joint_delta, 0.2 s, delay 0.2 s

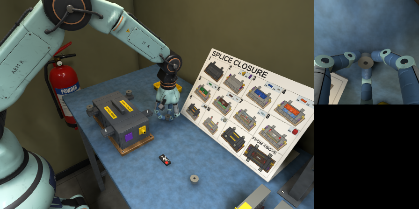R joints 9 36 88 2 48 -107, 530 -84 25, -1 1 -100, -12 99 1, 20, tips 0 -19 146, 15 8 146, -15 9 146. Torso joints 259. Base. Camera 121 -600 581, 46 66 -60, 81 -59 -2

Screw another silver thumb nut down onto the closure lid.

R501424504496571308485t500508497i491495496m509494496 B500500500
